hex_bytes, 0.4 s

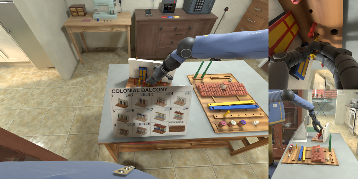R 116 592 600, -30 87 39, -53 18 -83, 0, tips 0 -12 176, 15 2 174, -15 13 178. Base. Camera 1481, 0 76 65, 100 0 0

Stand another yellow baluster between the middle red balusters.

80980780B800800800FFF800800800800800800800800800800800800
